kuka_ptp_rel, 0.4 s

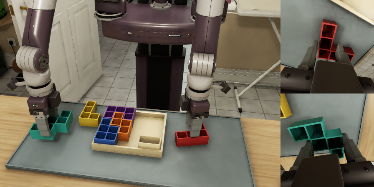R joints 12 51 17 79 0 34 -106, 514 -283 97, 0 0 -100, 100 8 0, 66. L joints -5 39 31 92 2 18 -72, 440 152 75, 0 -1 -100, -97 -25 0, 44. Torso joints 834. Base. Camera 1099 91 650, -81 -13 -57, -15 99 -1

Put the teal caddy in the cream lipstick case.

R: PTP_REL {A1 0.07, A2 -1.35, A3 -0.27, A4 0.62, A5 0.00, A6 1.01, A7 -0.08}
R: GRIP(55.9)
